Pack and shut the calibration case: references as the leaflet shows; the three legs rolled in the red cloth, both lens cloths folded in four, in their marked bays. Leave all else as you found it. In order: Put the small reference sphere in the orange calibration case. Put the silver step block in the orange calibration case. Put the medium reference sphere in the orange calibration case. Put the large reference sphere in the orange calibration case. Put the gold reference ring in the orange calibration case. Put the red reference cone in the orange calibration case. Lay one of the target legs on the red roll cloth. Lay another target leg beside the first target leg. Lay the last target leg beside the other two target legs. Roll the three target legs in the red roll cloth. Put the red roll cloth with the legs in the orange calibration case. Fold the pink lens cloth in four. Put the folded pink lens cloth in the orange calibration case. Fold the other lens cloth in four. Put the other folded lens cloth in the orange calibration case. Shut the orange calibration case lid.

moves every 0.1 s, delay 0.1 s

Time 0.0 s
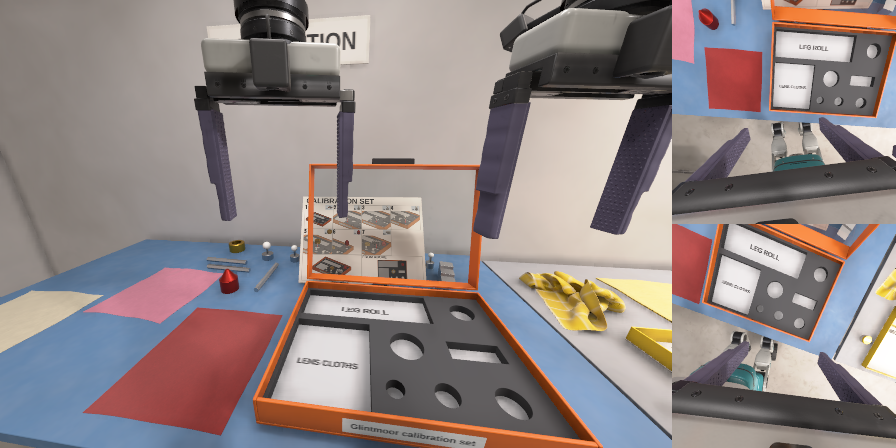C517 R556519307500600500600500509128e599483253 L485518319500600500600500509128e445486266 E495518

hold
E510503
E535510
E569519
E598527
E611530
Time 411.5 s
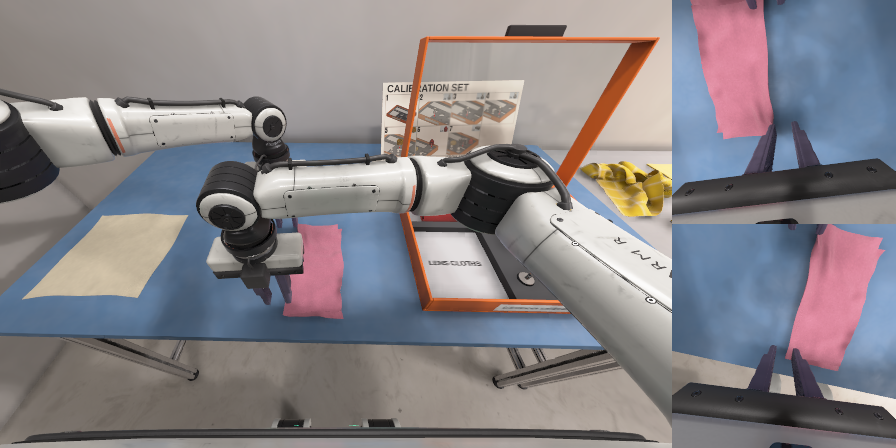C547 R473608299500600500600500509029e547542303 L469609350500600500400500490028e416527300 E500548

R519490503500484500512 L494489496500484500506
R518491505500483500500 L496490495499483499500
R517494506500483500503 L497493493499483499500
R517497507500484499500e516494501 L497496492498484499500e495493497
R517498508500484499503 L499497491498484499503e495494497
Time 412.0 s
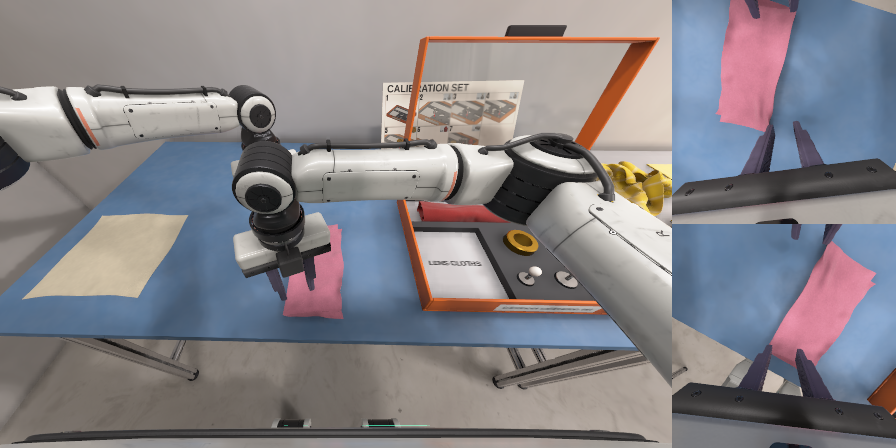C547 R483604302499600500592501540044e557539304 L467604347501600499408501460034e411524298 E500548

R516499509500483500500 L500497489498483499500e494497497
R516500510500483500503 L499499489497484499500e492500496
R515500510500484499500 L500499489497484498500e492499496
R514500510500484499500 L501499489497484498500e493497496
R513501510500484500500 L501500489498484498500
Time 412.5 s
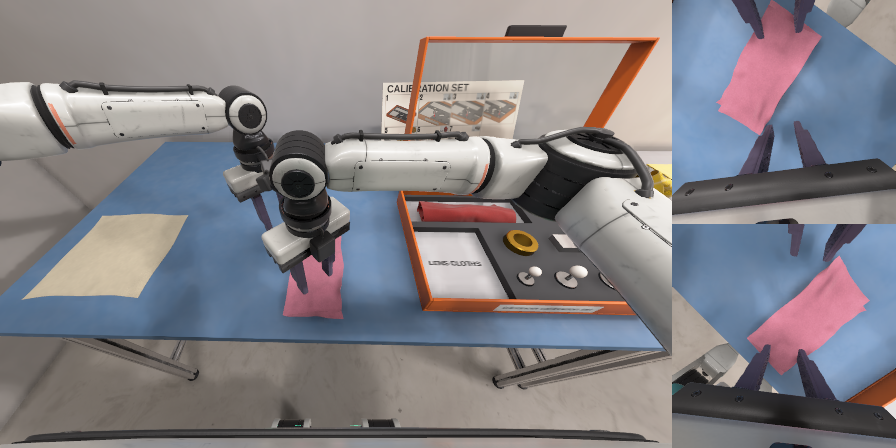C547 R491604307500600500575500567050e566538304 L467603341505600495426501433037e408522296 E500548

R512501510500483500504 L503501488498484497503
R510502511500483500500 L504501488498484497500
R508502512500484500500 L504501488498484497504
R506503511500484500500 L505501489498484496500
R504503512500484499504 L505502489498484496500
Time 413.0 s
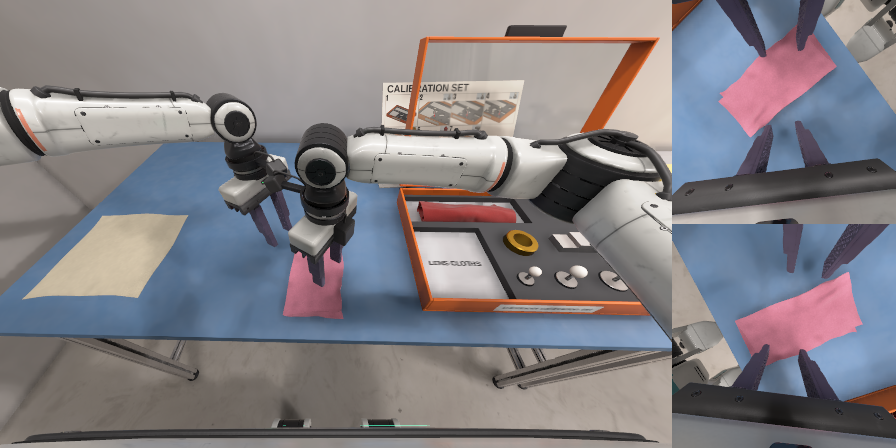C547 R497604313499600500550501587054e571538304 L468603334512599495450501414041e403522293 E500548

R504503512500483499500 L505503488498484496500
R504503512501483500500 L506503488498484496500e491499494
R504504512501484500500 L506503489498484496500e490498493
R504505512500484500500 L506502489498484496503e491500494
R502508511500485500500 L506504490498485496500e492503495
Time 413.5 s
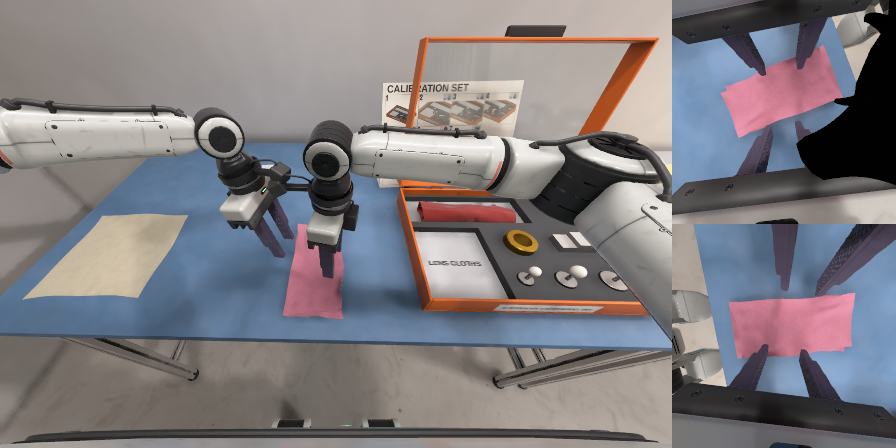C547 R499606320500600500520500598058e572539304 L472605328521598497479501402041e397522290 E500548

R500510510500488500503 L507505492498487496500e494502496
R499511507500491500500 L507506494499491496500
R499510504501494500500 L506505497500494497500
R499506502 L503504498500497499500
hold
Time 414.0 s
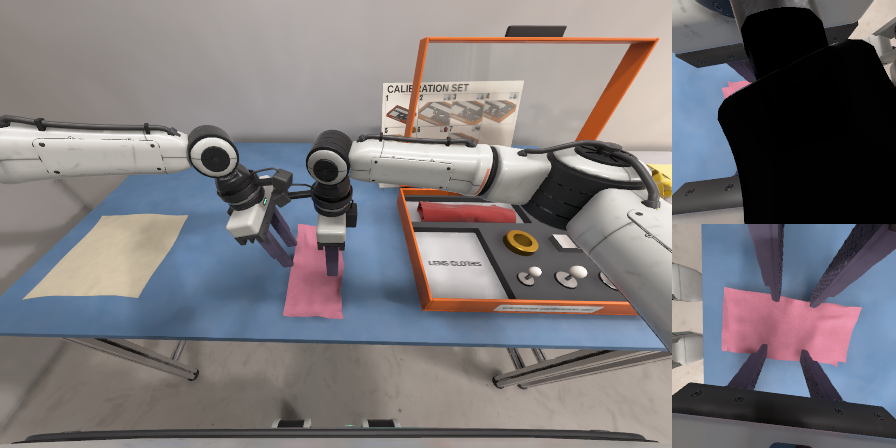C547 R499612324500600500501500600061e571542304 L475607325527596500498500400044e394524288 E500548

R500500500 L501500500
hold
hold
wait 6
R500505501
R499510501
